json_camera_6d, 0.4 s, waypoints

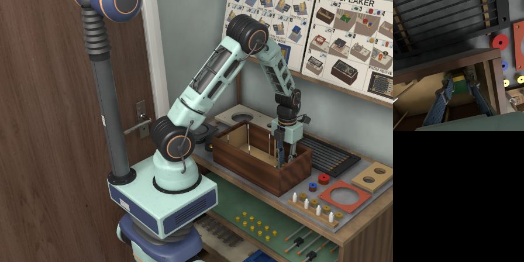R 323 124 1791, 7 86 51, 65 35 -67, 31. Base. Camera 1090, -7 -86 -51
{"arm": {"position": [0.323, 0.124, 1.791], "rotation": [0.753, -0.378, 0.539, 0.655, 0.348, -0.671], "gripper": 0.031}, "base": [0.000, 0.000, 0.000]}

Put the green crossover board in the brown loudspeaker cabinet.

{"arm": {"position": [0.323, 0.126, 1.792], "rotation": [0.750, -0.380, 0.541, 0.658, 0.346, -0.669], "gripper": 0.025}, "base": [0.000, 0.000, 0.000]}
